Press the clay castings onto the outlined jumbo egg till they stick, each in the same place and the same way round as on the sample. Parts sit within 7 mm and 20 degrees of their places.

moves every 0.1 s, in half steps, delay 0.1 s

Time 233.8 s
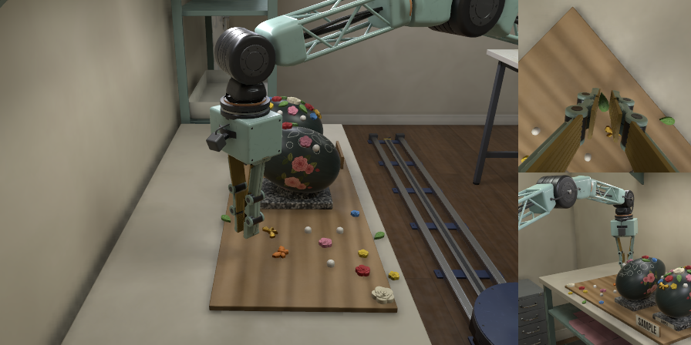C525 R496618452499600505440495580017e605513494

R537428568521522500500
R538430571524524502500
R538434571526526503500
R539436572526526503500
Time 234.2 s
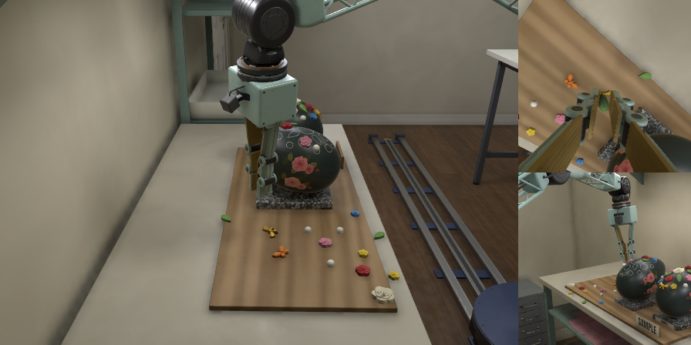C525 R504603467498598518454483587017e613494497

R538440573526526503500
R538442578525524505500
R537446579524522507500
R539452580522520506500
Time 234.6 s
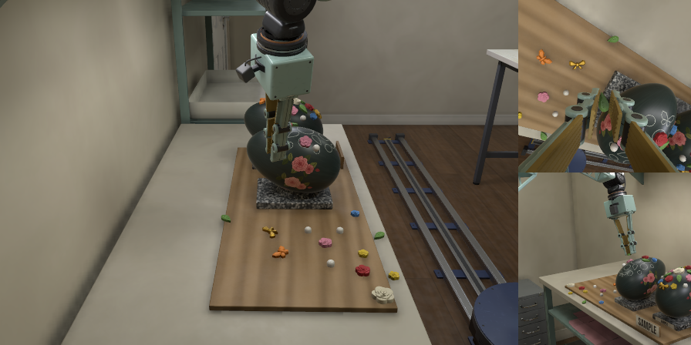C525 R512590483498594534472467590017e621479500

R535464578519518504500
R527486569512514503500
R518506557509510501500
R508518537507506500500
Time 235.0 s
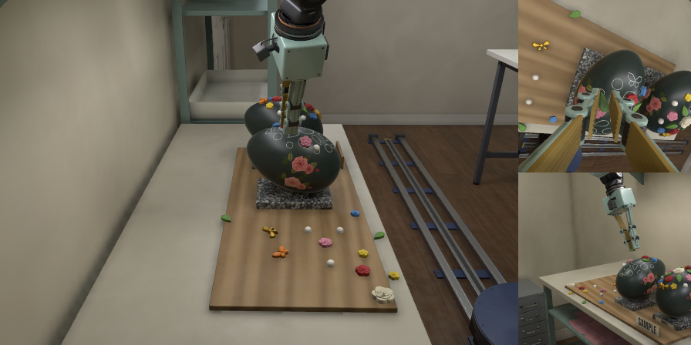C525 R519584498498590543484457589017e625471504

R502520520504502500500
R499514506
hold
R500500500
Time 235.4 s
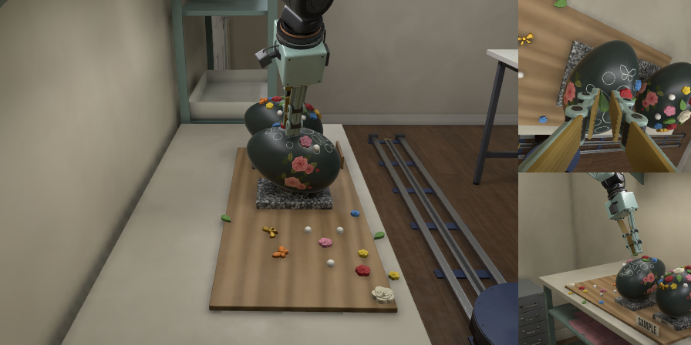C525 R520587502499589546485455588017e624472505

hold
hold
hold
R500506504
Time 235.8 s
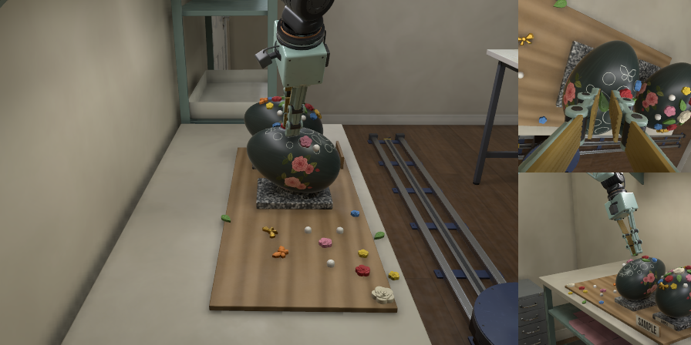C525 R520587502499589545485455588017e624471505

R498514508500502500500
R498516508
R500512504
R502508504
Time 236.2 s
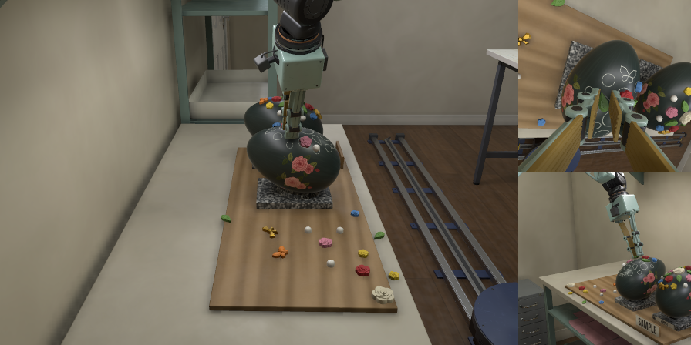C525 R520590504499589545486455588017e623473505

R501506503
R499504502
R499502502
hold
hold
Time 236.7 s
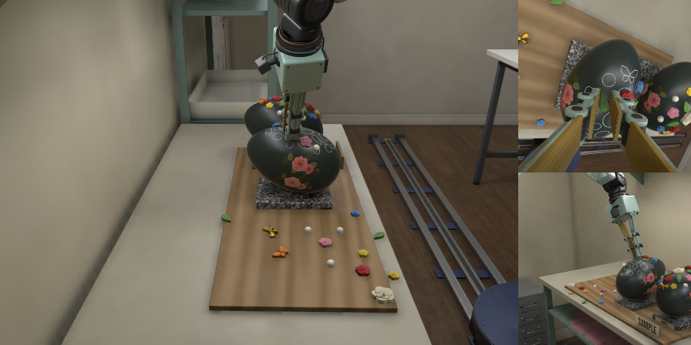C525 R520591504499589545486455588017e623472506

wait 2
R500500500500500500510
R498498499500500500504
hold
R500500500
